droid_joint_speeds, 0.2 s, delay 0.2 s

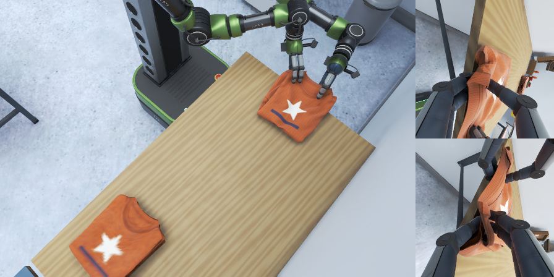R joints -45 23 83 -16 -102 82, 570 59 36, 65 -53 -55, 40 -39 83, 2, tips 0 -10 147, 12 9 148, -12 10 148. L joints 5 28 59 93 -84 86, 677 58 40, 17 -77 -61, 12 -60 79, 4, tips 0 9 143, 12 -12 145, -12 -11 145. Torso joints 529. Base. Camera 748 -635 1102, -23 26 -94, 74 67 1

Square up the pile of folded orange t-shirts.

[0.19, -0.12, 0.55, 0.40, -0.10, -0.04, 1.00, 0.000, 0.000, 0.000, 0.000, 0.000, 0.000, 0.000, 0.000, 0.000, -0.17, 0.01, 0.53, -0.57, 0.01, 0.52, 1.00, 0.000, 0.000, 0.000, 0.000, 0.000, 0.000, 0.000, 0.000, 0.000, 0.000, 0.000, 0.000, 0.00]
